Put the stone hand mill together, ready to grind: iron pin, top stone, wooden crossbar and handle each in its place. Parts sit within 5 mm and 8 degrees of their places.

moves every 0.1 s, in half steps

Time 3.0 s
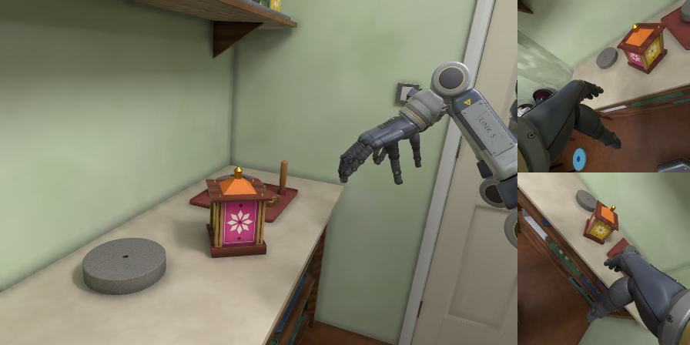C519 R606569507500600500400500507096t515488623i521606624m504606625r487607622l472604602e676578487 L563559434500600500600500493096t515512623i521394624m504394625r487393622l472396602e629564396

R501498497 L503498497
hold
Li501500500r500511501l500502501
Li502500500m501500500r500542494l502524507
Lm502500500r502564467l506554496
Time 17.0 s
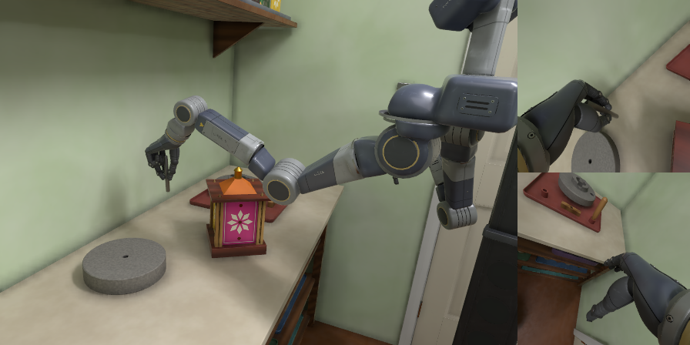C519 R620602570500600500424500565096t515488623i521606624m504606625r487607622l472604602e664610513 L435589499501600503584501447003t515464624i524445626m506447625r490459557l478459552e520574459

L458516409500486500500
L464518409500486500500
L469522407500486500500
L478528406500488500500e495516472
L482532406500488500500
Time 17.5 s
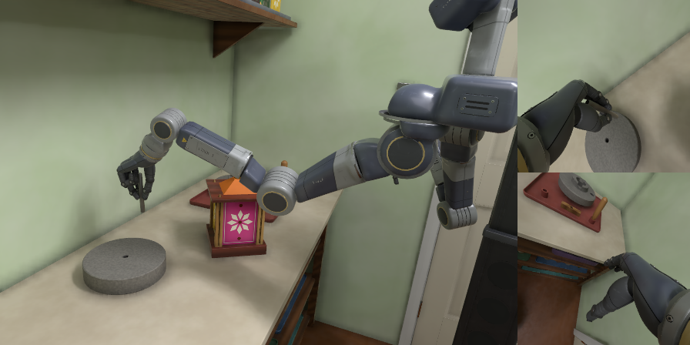C519 R620602569500600500424500565096t515488623i521606624m504606625r487607622l472604602e664610513 L425595473501600503591500458003t516464624i524445626m507447625r490458558l478459552e517577450

L485536409501490502500
L487540413500492500500
L490544431
L493544451
L498534473
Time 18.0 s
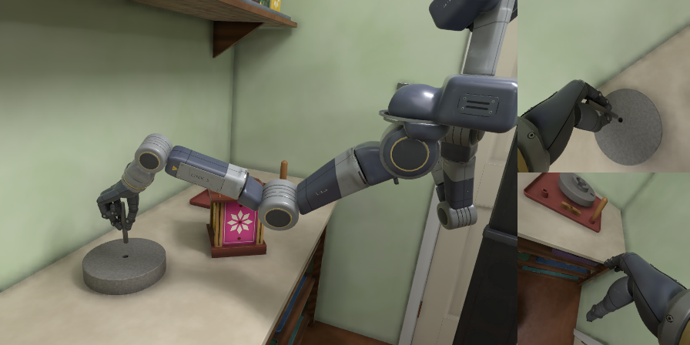C519 R620602569500600500424500565096t515488623i521606624m504606625r487607622l472604602e664610513 L422607452501600504593500464003t516464624i524445626m507447625r490458558l478459552e517582441

L500518489
L503508497
hold
hold
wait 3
L503496501t502492498i498507497m500501500
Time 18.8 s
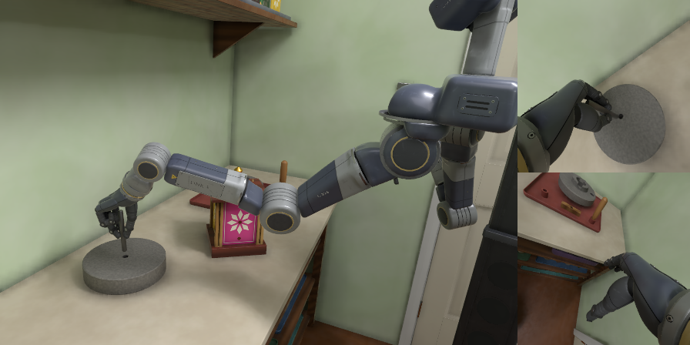C519 R620602569500600500424500565096t515488623i521606624m504606625r487607622l472604602e664610513 L422610451501600503593500464003t516464624i524445626m507447625r490458558l478459552e517583440

L503496503
L503496501
hold
hold
L505510502500500506500
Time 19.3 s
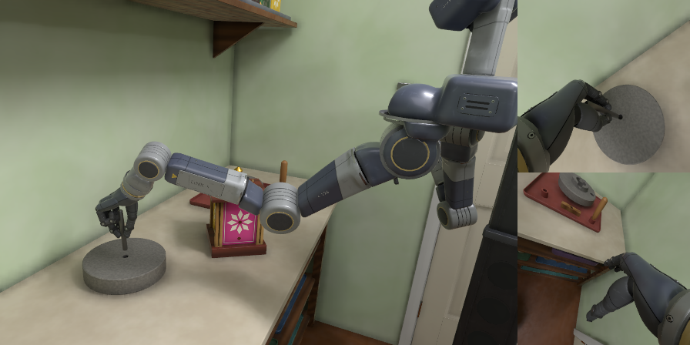C519 R620602569500600500424500565096t515488623i521606624m504606625r487607622l472604602e664610513 L422610451501600503593500464003t516464624i524445626m507447626r490458558l478459552e517583441

L506520504499500513500
L506522504
L504518500500500504500
L502518499
L502518499
